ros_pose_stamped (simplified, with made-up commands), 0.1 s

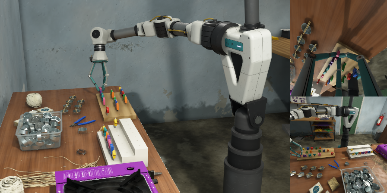R 439 -688 51, 8 33 -94, -99 15 -3, 5, tips 0 -13 198, 2 3 198, -8 6 198. Base. Camera 894 1190 647, -33 -89 -31, -94 35 0
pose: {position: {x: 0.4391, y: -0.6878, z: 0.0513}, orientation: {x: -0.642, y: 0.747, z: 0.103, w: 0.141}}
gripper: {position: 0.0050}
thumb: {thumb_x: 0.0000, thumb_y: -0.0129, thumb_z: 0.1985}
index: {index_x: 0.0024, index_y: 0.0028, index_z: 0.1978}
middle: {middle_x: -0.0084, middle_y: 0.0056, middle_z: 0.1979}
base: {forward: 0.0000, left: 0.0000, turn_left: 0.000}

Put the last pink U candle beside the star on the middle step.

pose: {position: {x: 0.4395, y: -0.6866, z: 0.0635}, orientation: {x: -0.642, y: 0.747, z: 0.103, w: 0.140}}
gripper: {position: 0.0000}
thumb: {thumb_x: 0.0000, thumb_y: -0.0069, thumb_z: 0.1967}
index: {index_x: -0.0031, index_y: -0.0022, index_z: 0.1952}
middle: {middle_x: -0.0039, middle_y: 0.0027, middle_z: 0.1962}
